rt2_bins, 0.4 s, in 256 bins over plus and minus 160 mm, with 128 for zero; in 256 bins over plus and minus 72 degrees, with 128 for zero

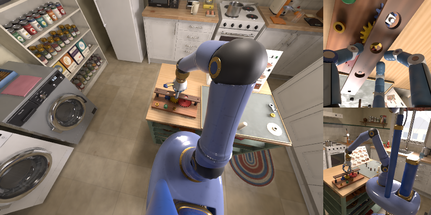R 479 134 111, 11 1 -99, 99 -11 11, 35, tips 0 -36 146, 14 15 143, -13 16 143. Base. Camera 5 163 712, 49 9 -87, 18 -98 0

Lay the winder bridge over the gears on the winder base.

0 128 127 121 127 128 128 219 128 128 128 129 126 127 127 127 128 128 128 128
